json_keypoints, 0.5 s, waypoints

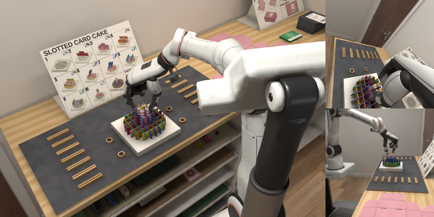R 603 62 155, 4 6 -100, 61 79 7, 29, tips 22 32 177, 22 101 178, 9 63 97, -14 59 86, -31 57 77. Base. Camera -227 401 914, 67 -34 -66, -49 -87 -4
{"arm": {"points": [598.1, 55.2, 274.8, 588.2, 43.0, 153.4, 617.7, 81.6, 156.8], "thumb": [22.0, 32.0, 176.6], "index": [21.9, 101.4, 177.8], "middle": [9.0, 62.6, 97.3], "ring": [-14.2, 58.9, 86.5], "little": [-30.9, 56.9, 77.0]}, "base": [0.0, 0.0, 0.000]}

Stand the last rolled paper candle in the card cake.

{"arm": {"points": [559.8, 27.1, 372.2, 546.7, 9.3, 250.4, 583.8, 57.9, 254.7], "thumb": [21.1, 23.2, 176.6], "index": [21.2, 109.6, 177.8], "middle": [8.8, 62.0, 104.7], "ring": [-14.1, 58.4, 92.1], "little": [-30.1, 55.8, 84.2]}, "base": [-0.1, -0.2, 0.000]}
